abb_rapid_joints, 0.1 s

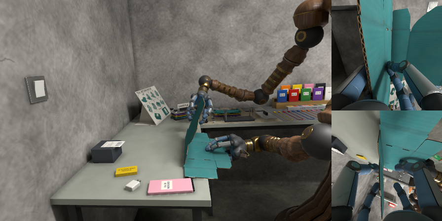R joints 61 37 -69 105 76 -80 -120, 689 -138 943, 22 75 -63, -86 45 23, 70, tips 0 -45 179, 44 0 179, 0 45 179, -43 0 178. L joints 35 42 -127 98 -50 -90 -28, 639 -2 801, 99 3 -10, 5 71 70, 2, tips 0 10 179, 12 -1 179, 1 -12 178, -10 0 178. Torso joints 356. Base. Camera 701 992 1236, 14 -97 -21, -99 -13 -8
T_ROB_R: MoveAbsJ [60.6,36.6,-68.8,104.5,76.5,-79.9,-120.3], vmax, fine, tool0;
T_ROB_R: g_MoveTo 69.7;
T_ROB_R: Set_thumb [0.0,-44.7,179.0];
T_ROB_R: Set_index [44.1,0.2,178.9];
T_ROB_R: Set_middle [-0.3,44.6,178.8];
T_ROB_R: Set_ring [-43.4,0.5,178.4];
T_ROB_L: MoveAbsJ [34.6,42.3,-127.2,98.3,-50.1,-89.9,-27.5], vmax, fine, tool0;
T_ROB_L: g_MoveTo 2.2;
T_ROB_L: Set_thumb [0.0,9.6,178.6];
T_ROB_L: Set_index [12.0,-1.2,178.8];
T_ROB_L: Set_middle [1.1,-12.2,178.5];
T_ROB_L: Set_ring [-10.4,0.3,177.9];
Set_torso [356.0];
Set_base [0.0,0.0,0.0];

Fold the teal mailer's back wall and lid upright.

T_ROB_R: MoveAbsJ [67.4,31.9,-73.3,109.7,72.0,-79.5,-128.1], vmax, fine, tool0;
T_ROB_R: Set_thumb [0.0,-44.8,179.0];
T_ROB_R: Set_index [44.4,0.2,179.0];
T_ROB_R: Set_middle [-0.3,44.3,178.8];
T_ROB_R: Set_ring [-43.7,2.5,178.3];
T_ROB_L: MoveAbsJ [34.7,42.3,-127.0,98.6,-49.7,-89.9,-27.9], vmax, fine, tool0;
T_ROB_L: g_MoveTo 0.0;
T_ROB_L: Set_thumb [1.0,-14.9,162.0];
T_ROB_L: Set_index [-22.0,8.2,152.8];
T_ROB_L: Set_middle [-4.9,19.8,155.5];
T_ROB_L: Set_ring [24.5,-1.5,150.5];
Set_base [-0.1,-0.1,0.0];
